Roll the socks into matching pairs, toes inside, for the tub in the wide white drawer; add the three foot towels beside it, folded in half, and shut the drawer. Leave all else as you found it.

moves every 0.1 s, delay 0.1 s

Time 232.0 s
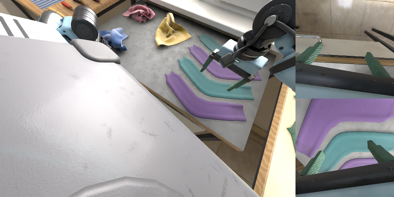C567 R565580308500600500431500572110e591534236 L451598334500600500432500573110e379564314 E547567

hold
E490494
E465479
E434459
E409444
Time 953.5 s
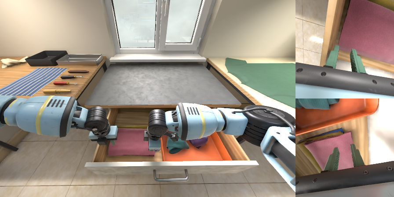C543 R502629302491600500500500400029e583561290 L450627306499600500600501507030e388535281 E500543

R500487499501500499495 L500490500500500499504
R500481498501500499500 L500486500500500499500
R500476496501500500494 L500483500500500499500
R501474494502500499500e502483503 L499480499500500498500e494488494
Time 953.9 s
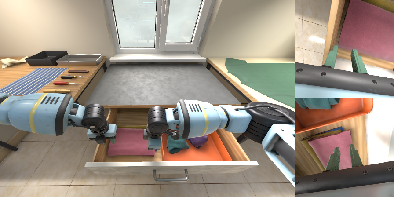C543 R502620301492600502500502400021e583556291 L450621306501600500600499507034e386533279 E500543

R500475492502500499496 L499478499500500498505
R500477490 L499478499499499498500
R501481489501500499495 L498479499499499498503
R501485487502500499500 L497479499500500498500
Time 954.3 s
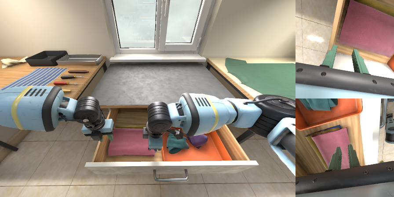C543 R503612298493600504500504400012e584552292 L449613306504600500600496508042e383529277 E500543

R500488485503500499497 L496479498501500498503
R501490481503500498500 L493478498502500499500
R501491477503500498500 L489478498502500499503
R501493474503500498500 L486479497502500499500e485489482
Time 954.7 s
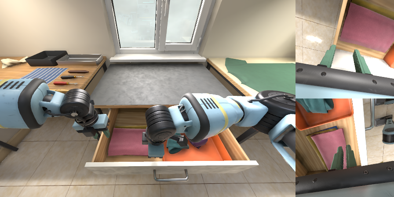C543 R503606289495599509500509400008e583548293 L446602305507600503599493508048e377524270 E500543

R500495473503500498497e490495503 L485480496502500499504
R501498474503500498500e489495503 L485482496502500499500
R502502476503500498497 L484485496502499499505
R503509476504500498500 L483487495502499499500e481509478
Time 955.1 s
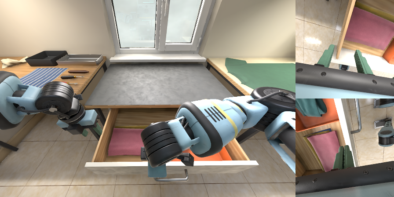C543 R504605279497599514500514401000e579547294 L440595303508599506599491508057e372522264 E500543

R503516478504500498500 L483488496503500499503e482512478
R501520486503500498500 L484491495502500499500
R501521493502500499500 L488493496501500499500
R501521498 L492495497
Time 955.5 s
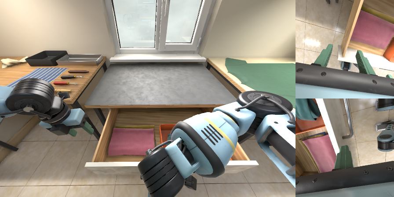C543 R505612271500598519501519402000e574550294 L433590301510599509599489508060e365525254 E500543

R501520500501500500500 L494497498
R500516500 L496499498
R500511500
R500506500
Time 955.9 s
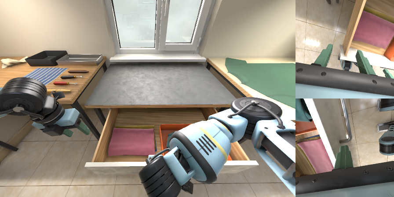C543 R505620271500598520501520402000e573556294 L430589300510599510599489508060e362526251 E500543

hold
hold
R500499504
R501499507
R501499508
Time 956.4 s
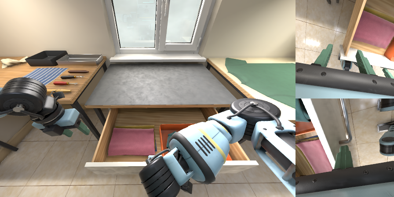C543 R505620272500598520500520402000e574556293 L430589300510599509599489508060e362526251 E500543

R500500507
R500500507
R500500507
R500500508501500501500
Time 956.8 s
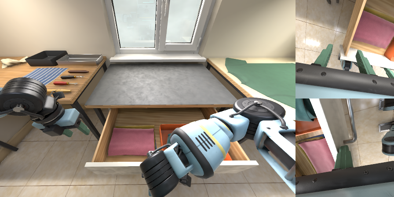C543 R505620274500598520501520402000e575556293 L430589300510599509599489508060e362526251 E500543

R500500511502500501500
R500500513503500500500
R500500515503500500500
R500500518503501501500e504493501
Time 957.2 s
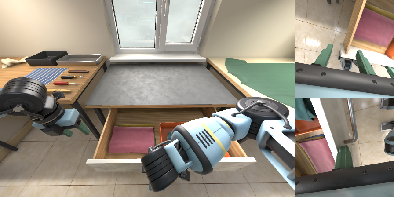C543 R505620279499598522501522402000e577555293 L430589300510599509599489508060e362526251 E500543

R500500521504501501500
R500500524504500501500
R500500527504500501500
R500499529505500501500
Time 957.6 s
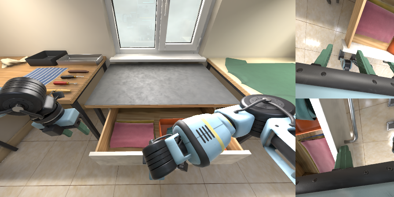C543 R505620286498597525500525403000e579553293 L430588300510599509599489508060e362526251 E500543

R500499531506500501500
R501499531506500501500
R501499531506500501500
R501499531505500501500e503494500
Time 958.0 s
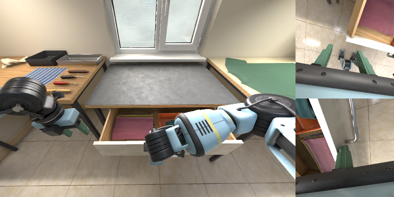C543 R505620298496595532501532405000e581551293 L430589300510599509599489508060e362526251 E500543

R501499532505500501500
R501499532506500500500
R501499531506500500500 L500500500
R501499531506500501500
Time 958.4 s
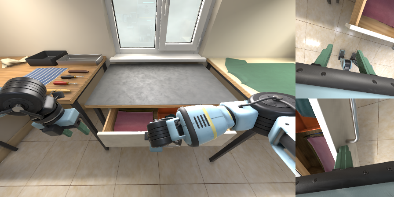C543 R505620310495592538501538408000e582550293 L430589300510599509599489508060e362526251 E500543

R501499531506500501500
R501499531505500500500e498496501
R501499531505500500500
R501499530506500501500
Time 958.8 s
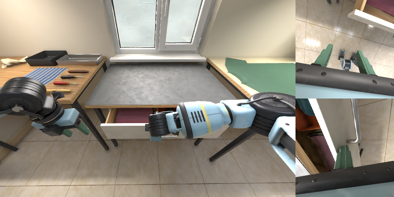C543 R504620324494589545501545411000e582550293 L430588300510599510599489508060e362526251 E500543

R501499528505500501500
R501499527505500500500
R501499525505500500500
R501499522504500500500
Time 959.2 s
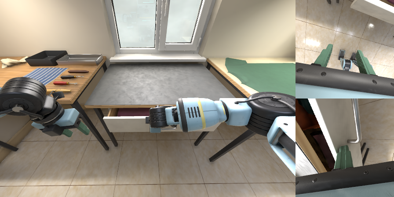C543 R504620334492586550500550414000e581550293 L430589300510599509599489508060e362526251 E500543

R500499519503500500500
R500499516503500500500e496497501
R501499514503500500500
R501499512503500500500
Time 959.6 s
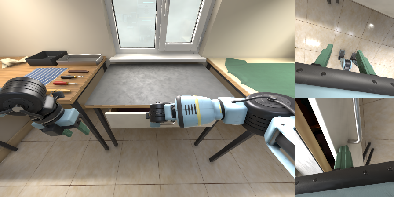C543 R504621342492584554501554416000e580550293 L430589300510599509599489508060e362526251 E500543

R501499510
hold
hold
hold
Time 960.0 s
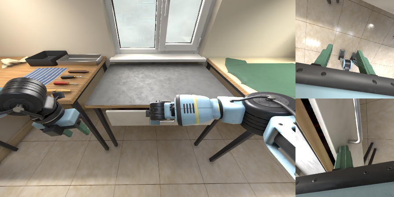C543 R504621346491583555501556417000e579551293 L430589300510599509599489508060e362526251 E500543

R501499503
R501498505502500500500
R501498507
R501498508
R501498508
